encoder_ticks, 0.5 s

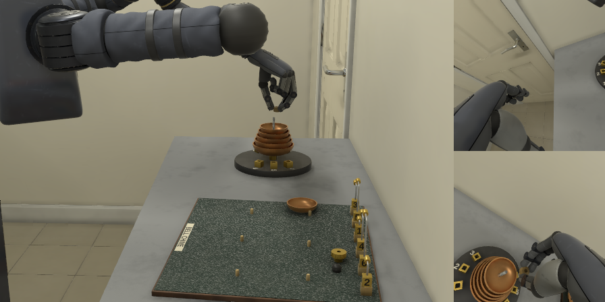R joints 97 41 -95 111 58 -97 104, 554 -194 158, 0 0 -100, 81 -59 0, 8, tips 16 35 125, 24 58 125, 6 58 125, -10 42 59, -21 40 54. L joints 94 39 -74 122 66 -99 78, 484 106 247, 0 0 -100, -100 0 0, 96, tips 15 12 123, 21 -106 124, 4 -106 125, -13 -107 122, -28 -104 102. Torso joints 696. Base. Camera -248 -1460 491, 45 85 -29, 88 -47 0
3149,2518,963,3306,2714,949,3227,8,16,35,125,24,58,125,6,58,125,-10,42,59,-21,40,54,3119,2490,1212,3441,2798,923,2936,96,15,12,123,21,-106,124,4,-106,125,-13,-107,122,-28,-104,102,696,0,0,2048

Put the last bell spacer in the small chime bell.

3127,2467,960,3269,2698,951,3244,0,17,40,123,23,55,124,6,57,125,-10,42,58,-21,40,54,3119,2490,1212,3441,2798,924,2936,96,15,12,123,21,-106,124,4,-106,125,-13,-107,122,-28,-104,102,697,0,0,2048
